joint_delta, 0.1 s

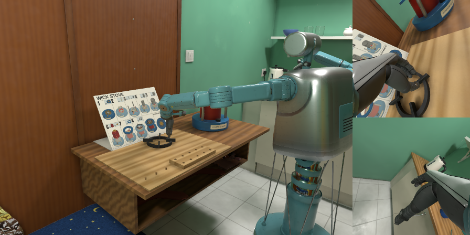R joints 72 99 -37 113 78 -84 44, 424 -521 283, 0 0 -100, 88 -48 0, 96, tips 15 -12 123, 21 106 124, 4 106 125. L joints 91 81 -95 67 129 -54 -64, 492 562 63, 0 0 -100, -83 56 0, 22, tips 15 -29 124, 24 -65 125, 6 -66 125. Torso joints 241. Base. Camera -561 1283 538, 77 -56 -29, -58 -81 2

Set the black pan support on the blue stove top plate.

L497496499495501499499500t500500500i500500500m500500500 B500500500
